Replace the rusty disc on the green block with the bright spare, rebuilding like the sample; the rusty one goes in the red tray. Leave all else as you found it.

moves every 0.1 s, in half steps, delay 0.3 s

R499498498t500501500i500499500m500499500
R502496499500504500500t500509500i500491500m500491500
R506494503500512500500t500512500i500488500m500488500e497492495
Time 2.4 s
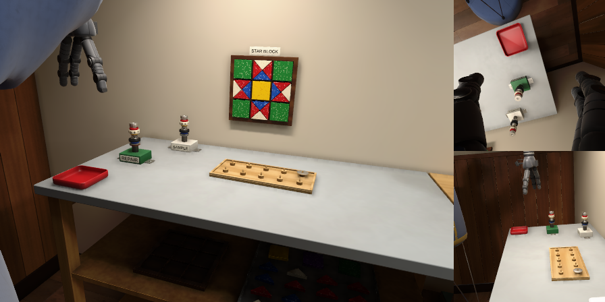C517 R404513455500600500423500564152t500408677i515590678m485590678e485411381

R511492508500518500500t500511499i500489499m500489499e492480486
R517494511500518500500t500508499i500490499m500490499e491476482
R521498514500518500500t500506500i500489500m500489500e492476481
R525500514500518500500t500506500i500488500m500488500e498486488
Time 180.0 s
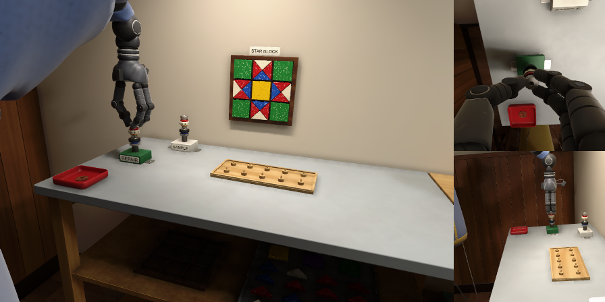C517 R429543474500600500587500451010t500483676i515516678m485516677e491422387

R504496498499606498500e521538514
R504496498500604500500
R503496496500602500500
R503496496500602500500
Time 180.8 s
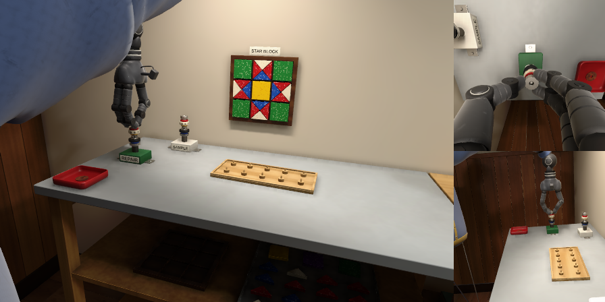C517 R430543474500600500454500411010t500483676i515516678m485516677e502439393

R499496494500594500500e501496497
R499496494500592500500
R497494495499590498500e505514504
R497496495500588500500e498498501
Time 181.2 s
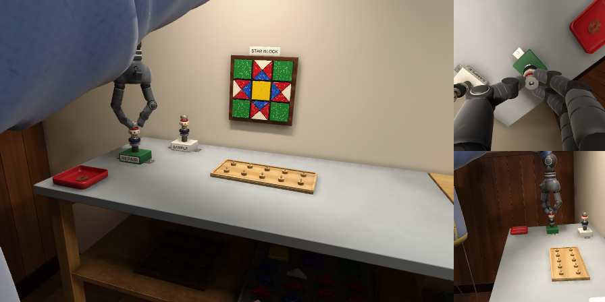C517 R431543473500600500406500465010t500484676i515516678m485516677e505444394

R497496495500588500500e496490497
R497494495500588500500
R496496497500588500500e499504503
R496496497500592500500e496494500
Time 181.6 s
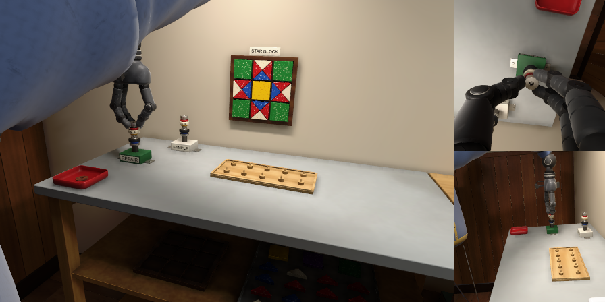C517 R431543473500600500405500530010t500484676i515516678m485516677e505444394

R495496496500596500500
R496496497498598501500e499506503
R496496497498594501500e493492499
R495496498499590498500
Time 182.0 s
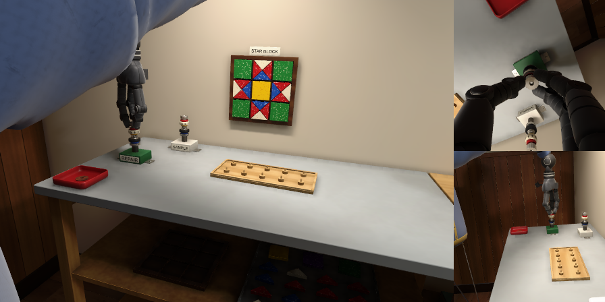C517 R430543472500600500444500583010t500483676i515516678m485516678e505443394

R497496499500574500500e493490499
R497496499500556500500e486468491
R497494499500530500500
R499496498500510500500
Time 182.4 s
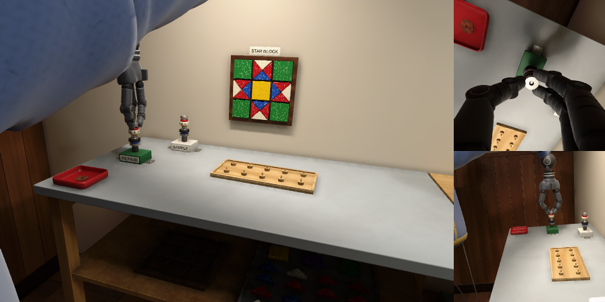C517 R430543472500600500507500600010t500483676i515516678m485516677e504444394

hold
hold
R499496498500498500500t500513494i500490496m500490496e492488498
R499496498500496500500t500501500i500499500m500499500e487476493
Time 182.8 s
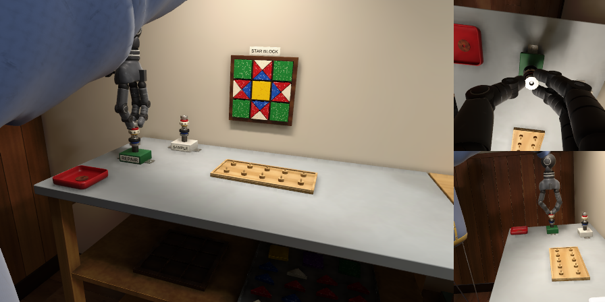C517 R430543472500600500526500596010t500484676i515516678m485516677e503440393

R499496498500490500500t500499500i500501500m500501500e487476493
R499496498500482500500t500498500i500502500m500502500e487478493
R499498498500466500500t500497499i500503499m500503499
R499498498500448500500t500495500i500506500m500506500
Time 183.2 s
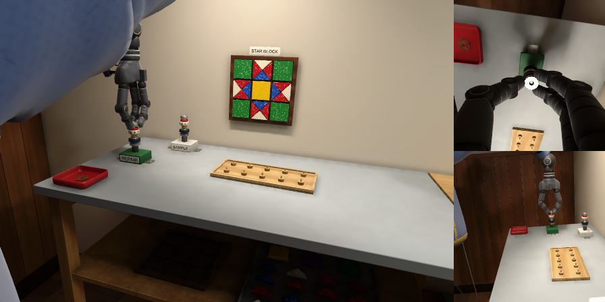C517 R430543472500600500524500597013t500482677i515517679m485517678e502437392

R502498499500424500500t500495500i500505500m500507500e486474491
R502498499500408500500i500503500
R499496498501406502500m500501500
R500498500501412502500
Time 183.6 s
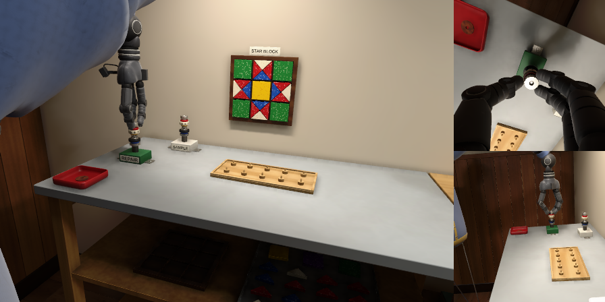C517 R430543472500600500494500600022t500478676i515522678m485521678e499433391

R503498501502410499500
R501498502502402499500
R500496500501396502500
R500496500501394502500e470466487
